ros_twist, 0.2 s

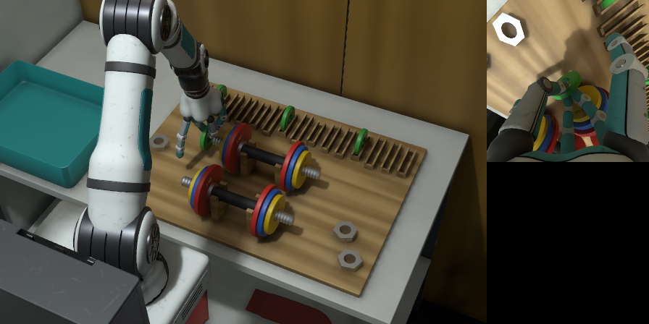R 607 154 112, 18 -1 -98, -1 -100 1, 7, tips 0 -11 145, 89 -29 145, 6 9 146, -6 9 146, -89 -29 145. Base. Camera -482 -537 1354, 60 33 -73, 45 -89 -3

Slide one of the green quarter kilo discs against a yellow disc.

twist: {linear: {x: 0.000, y: -0.042, z: 0.000}, angular: {x: 0.00, y: 0.00, z: 0.00}}
gripper: {position: 0.012}
thumb: {thumb_x: 0.000, thumb_y: 0.000, thumb_z: 0.000}
index: {index_x: 0.000, index_y: 0.000, index_z: 0.000}
middle: {middle_x: 0.000, middle_y: 0.000, middle_z: 0.000}
ring: {ring_x: 0.000, ring_y: 0.000, ring_z: 0.000}
little: {little_x: 0.000, little_y: 0.000, little_z: 0.000}
cmd_vel: {linear: {x: 0.000, y: 0.000}, angular: {z: 0.00}}
